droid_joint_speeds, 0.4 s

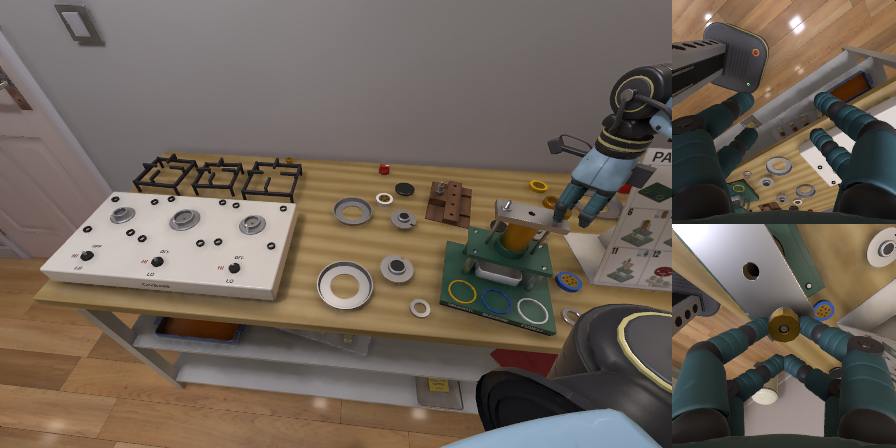R joints 76 114 -73 98 -86 98 -115, 254 -610 233, -9 -2 -100, 17 -99 0, 19, tips 18 -17 130, 19 18 131, -19 5 126, -19 -6 126. L joints 116 70 -75 129 -56 113 87, 303 239 370, 0 0 -100, 94 33 0, 49, tips 19 33 131, 19 -33 131, -19 -33 131, -19 33 131. Torso joints 736. Base. Head -29 46. Camera 123 -40 613, 61 -33 -72, -48 -88 0

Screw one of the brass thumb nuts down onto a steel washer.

[-0.03, 0.00, 0.02, 0.00, 0.18, -0.03, 2.10, 0.97, 0.000, 0.000, 0.000, 0.000, 0.000, 0.000, 0.000, 0.000, 0.000, 0.000, 0.000, 0.000, 0.00, 0.00, 0.00, 0.00, 0.00, 0.00, 0.00, 0.55, 0.000, 0.000, 0.000, 0.000, 0.000, 0.000, 0.000, 0.000, 0.000, 0.000, 0.000, 0.000, 0.000, 0.000, 0.000, 0.000, 0.00, 0.00]
